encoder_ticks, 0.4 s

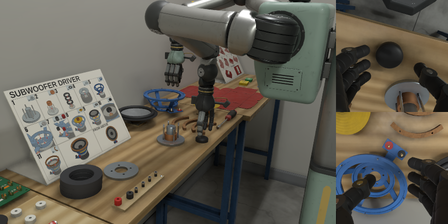R joints 118 34 -130 89 -67 23 48, 588 -273 1022, -1 0 -100, -6 100 0, 48, tips 0 -34 145, 23 32 147, 0 32 147, -23 32 147. L joints 98 -4 -113 109 -66 -1 122, 353 -61 900, 1 2 -100, -17 98 2, 66, tips 0 43 145, 23 -40 147, 0 -40 147, -23 -40 147. Torso joints 783. Base. Camera -92 1073 1380, 44 -84 -32, -88 -48 3
3386,2438,570,3066,1287,2308,2599,48,0,-34,145,23,32,147,0,32,147,-23,32,147,3160,1998,758,3290,1295,2042,3434,66,0,43,145,23,-40,147,0,-40,147,-23,-40,147,783,0,0,2048

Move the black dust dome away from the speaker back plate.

3386,2438,570,3065,1288,2309,2599,48,0,-34,145,23,31,146,0,31,146,-23,31,146,3133,1994,739,3264,1312,2025,3413,66,0,43,145,23,-41,147,0,-41,147,-23,-41,147,783,0,0,2048
